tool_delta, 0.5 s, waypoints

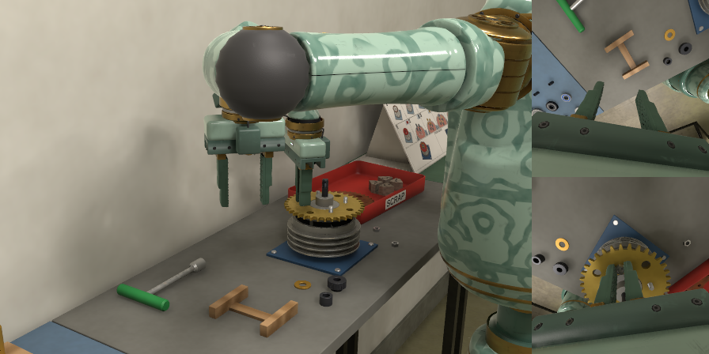R 72 447 1211, 0 100 0, -24 0 97, 12. L -30 350 954, 0 100 -1, 98 0 19, 49. Base. Camera 1402, 0 32 95, 100 0 0

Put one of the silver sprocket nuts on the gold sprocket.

R500499500500500632496 L500500500 B500500500
